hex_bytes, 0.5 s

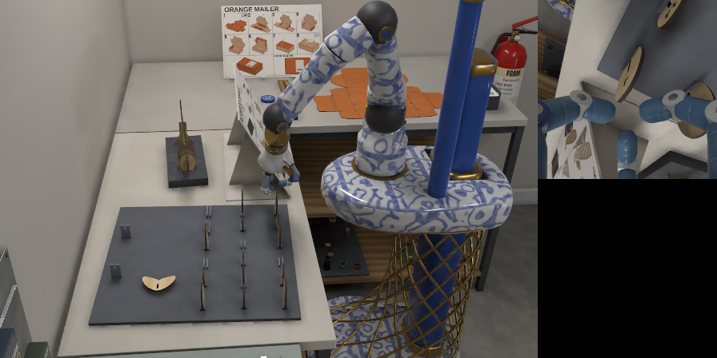R 22 929 1450, -2 96 27, -100 -1 -4, 24, tips 0 -20 132, 17 10 133, -17 10 132. Base. Camera 1030, 0 53 85, 100 -1 0

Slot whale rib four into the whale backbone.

8767D99648208027F6EDE80085A8007B27D18028497DD802800800800
